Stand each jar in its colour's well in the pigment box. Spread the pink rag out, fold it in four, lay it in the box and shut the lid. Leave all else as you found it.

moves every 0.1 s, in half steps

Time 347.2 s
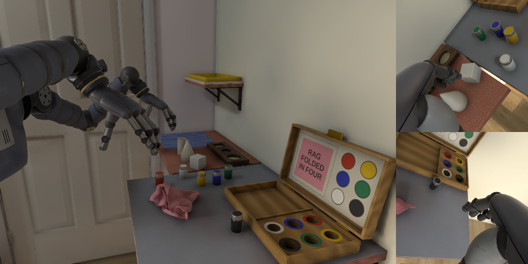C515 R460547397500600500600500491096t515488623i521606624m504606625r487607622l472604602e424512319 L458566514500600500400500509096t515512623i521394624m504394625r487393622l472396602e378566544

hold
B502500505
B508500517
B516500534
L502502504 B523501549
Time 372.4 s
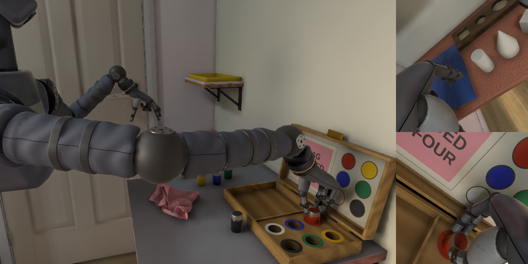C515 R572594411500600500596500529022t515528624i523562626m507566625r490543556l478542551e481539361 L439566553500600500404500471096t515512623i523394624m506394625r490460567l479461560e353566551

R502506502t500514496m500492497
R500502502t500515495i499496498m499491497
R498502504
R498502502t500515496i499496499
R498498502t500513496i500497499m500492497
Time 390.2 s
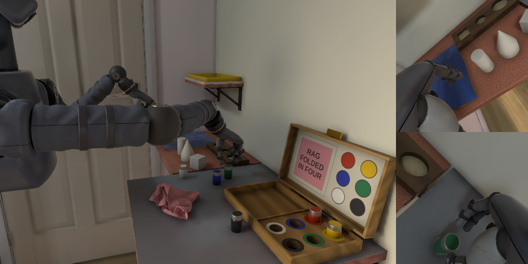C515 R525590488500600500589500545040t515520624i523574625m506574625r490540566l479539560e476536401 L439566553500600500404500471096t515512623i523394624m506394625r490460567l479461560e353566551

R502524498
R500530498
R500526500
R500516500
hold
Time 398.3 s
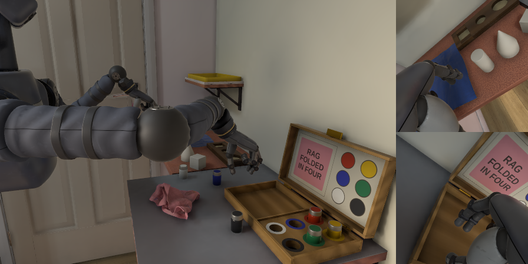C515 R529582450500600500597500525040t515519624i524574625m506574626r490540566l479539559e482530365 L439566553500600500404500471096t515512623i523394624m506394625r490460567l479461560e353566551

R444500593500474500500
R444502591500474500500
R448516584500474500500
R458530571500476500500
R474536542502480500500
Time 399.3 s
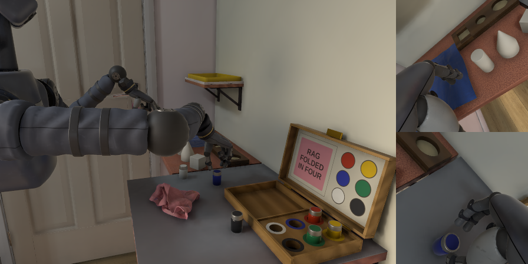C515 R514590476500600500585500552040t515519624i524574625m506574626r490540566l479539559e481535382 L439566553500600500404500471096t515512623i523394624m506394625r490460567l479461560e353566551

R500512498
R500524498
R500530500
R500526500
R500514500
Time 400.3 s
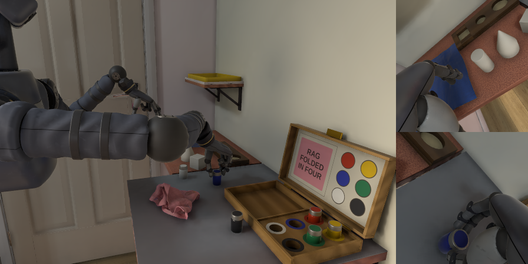C515 R514597476500600500585500553026t515526624i524566626m506566626r490540566l479539559e481538383 L439566553500600500404500471096t515512623i523394624m506394625r490460567l479461560e353566551

Rt500510500i500494499m500494499
Rt500502499i499498499
Rt501510497i498496498m500495497r500500498l500500498
Rt502516495i498492498m500491497r500500497
Rt502519494i499491497m500491496l501500497
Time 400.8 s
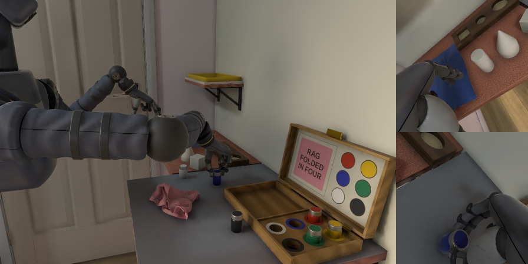C515 R514597476500600500585500553023t515527624i524565625m506565625r490540564l479539558e481538383 L439566553500600500404500471096t515512623i523394624m506394625r490460567l479461560e353566551

R500498498500502500500i499490497m500490496r500500497
R500486500500504500500r500500497l501500498
R500470500500508500500t501518495r500500497l500500498
R500444498500514500500r500500497l500500498
R505426490500520500500
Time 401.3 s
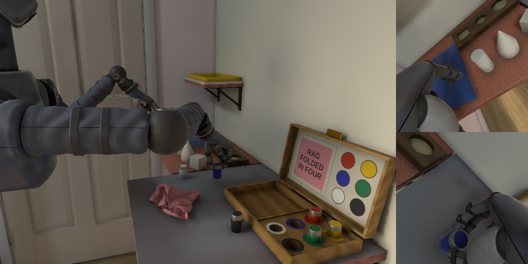C515 R514590475500600500588500547022t515527624i524564625m507564625r490540560l479539555e481535383 L439566553500600500404500471096t515512623i523394624m506394625r490460567l479461560e353566551

R521434468500526500500r500501497l500501498
R539456441500530500500
R551478422500528500500
R556494417500526500500r499501498l500501498
R558500417498526500500
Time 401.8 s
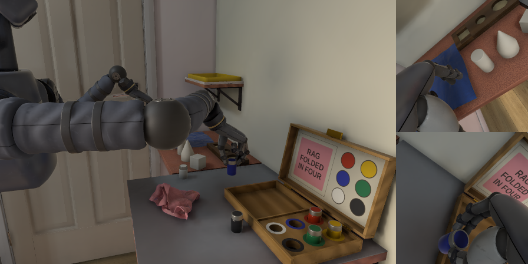C515 R526580457500600500598500521022t515527624i524564625m507564625r490541557l479541552e482529374 L439566553500600500404500471096t515512623i523394624m506394625r490460567l479461560e353566551

R556500417498526500500
R556500417500526500500r500502499
R556500417500526500500
R556500417500526500500e497506462
R556498417500526500500e497510464
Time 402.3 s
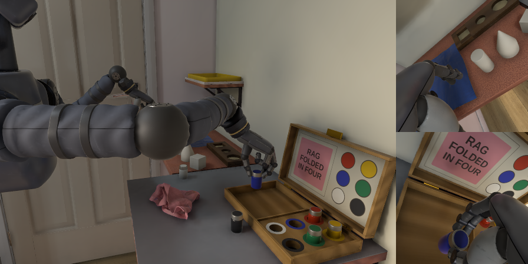C515 R542580434500600500600500496022t515527624i524564625m507564625r490543556l478541551e482529362 L439566553500600500404500471096t515512623i523394624m506394625r490460567l479461560e353566551

R556500417500526500500e497506470
R556500417498526500500
R556500417498526500500
R553502420500524500500
R544520434500526500500
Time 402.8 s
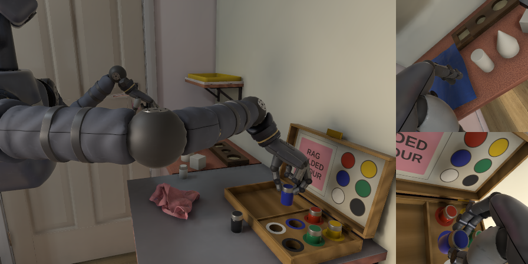C515 R557581411500600500596500472022t515527624i524564625m507564625r490543556l478541551e481530355 L439566553500600500404500471096t515512623i523394624m506394625r490460567l479461560e353566551

R530538452500524498500
R516540477498518498500
R505530492498510500500
R500516500500504500500
hold
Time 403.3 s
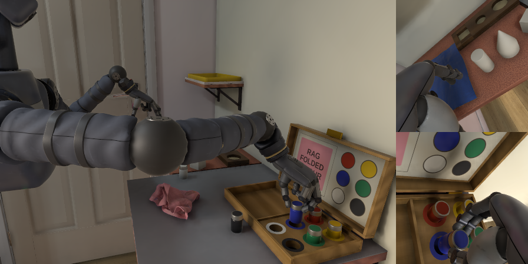C515 R560588406500600500592500460022t515527624i524564625m507564625r490543556l478541551e481533357 L439566553500600500404500471096t515512623i523394624m506394625r490460567l479461560e353566551

hold
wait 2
R500506502
R500516502
R500522502
R500524500
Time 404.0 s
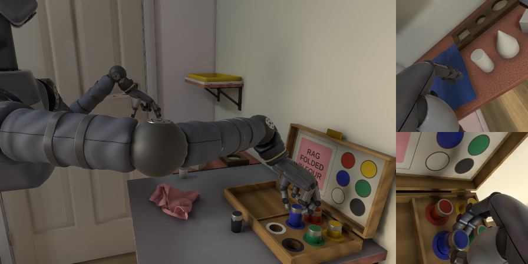C515 R560591407500600500592500461022t515527624i524564625m507564625r490543556l478541551e481535357 L439566553500600500404500471096t515512623i523394624m506394625r490460567l479461560e353566551

R500522500
R500518500
R500510500
Rt502519495
hold
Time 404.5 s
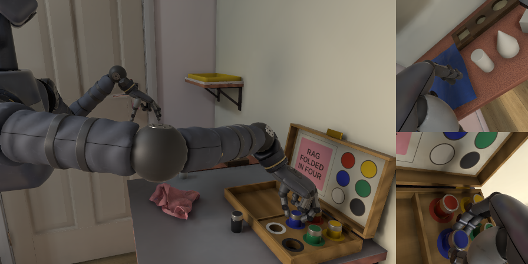C515 R560595407500600500592500460022t515527624i524564625m507564625r490543556l478541551e481537358 L439566553500600500404500471096t515512623i523394624m506394625r490460567l479461560e353566551

hold
Rt501510498i499496499m499495499
Rt500500499i500499500m500499500
Rt500498500i500502500m500501500
Rt500497500i500503500m501503500
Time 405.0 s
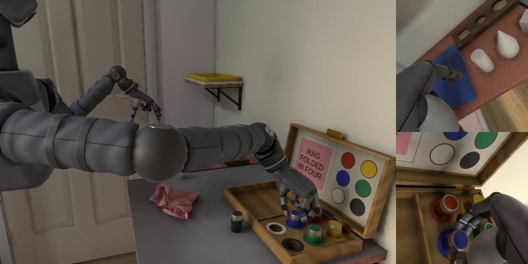C515 R560595407500600500592500461025t515525624i524564625m506565626r490543556l478541551e481537358 L439566553500600500404500471096t515512623i523394624m506394625r490460567l479461560e353566551

Rt500497500i500504500m500504500
Rt500494500i500507500m500508500r500499502l500499501
Rt500496500i500506500r500496503l501497503
Rr500498506l500498505
Rr500499504
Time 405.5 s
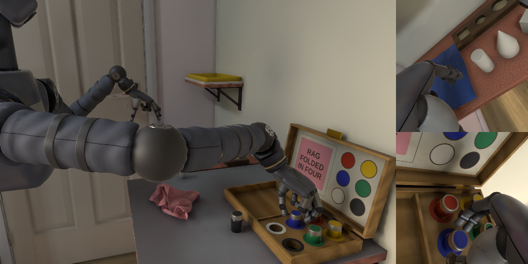C515 R560595407500600500592500461039t515520624i524573625m507574626r490540559l479539554e481537358 L439566553500600500404500471096t515512623i523394624m506394625r490460567l479461560e353566551

Rr500500503l500500503
R500492500r500500502
R500478500500496500500r500500502l501500502
R492456501500488500500r500500502
R476434500500482500500i499501500r500500502l501500502
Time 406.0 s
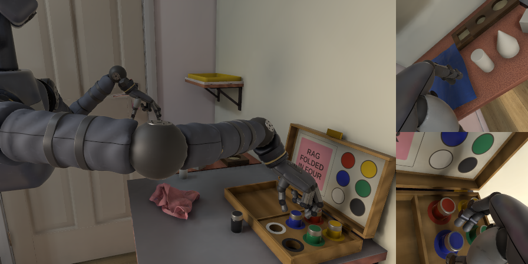C515 R559590407500600500593500464039t515519624i524573625m507574626r490540563l479539558e481534356 L439566553500600500404500471096t515512623i523394624m506394625r490460567l479461560e353566551

R450440500500478500500r500500502
R418468501500476500500r500500502
R395492503500476502500l500500501
R389502502500476502500
R395512503500476502500
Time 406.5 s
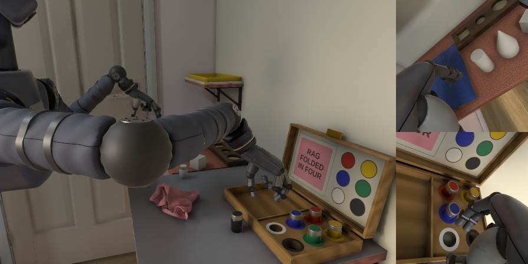C515 R540582408501600500599499484040t515519624i523574625m507574626r490540566l479539559e476530338 L439566553500600500404500471096t515512623i523394624m506394625r490460567l479461560e353566551

R407526504500474502500
R434536502500478502500
R468538499500486502500
R492528499502492502500
R500514502
